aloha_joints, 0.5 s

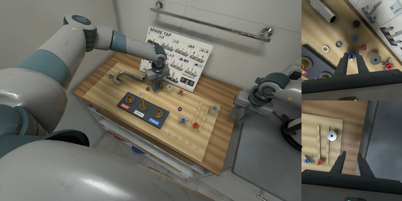R joints 79 43 -100 105 -103 75 -109, 572 -231 114, 0 0 -100, -10 -99 0, 42. L joints 80 33 -111 86 82 -63 103, 637 221 47, 0 0 -100, 73 -68 0, 27. Torso joints 826. Base. Head 24 56. Camera 122 29 738, 50 23 -83, 41 -91 0
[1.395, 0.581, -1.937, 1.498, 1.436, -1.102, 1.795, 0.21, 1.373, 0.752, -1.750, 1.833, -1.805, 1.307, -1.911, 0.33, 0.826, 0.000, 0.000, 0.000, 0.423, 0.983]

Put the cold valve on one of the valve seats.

[1.461, 0.630, -1.942, 1.911, 1.327, -1.194, 2.153, 0.11, 1.372, 0.751, -1.751, 1.831, -1.806, 1.306, -1.912, 0.33, 0.827, 0.000, 0.000, 0.000, 0.422, 0.983]
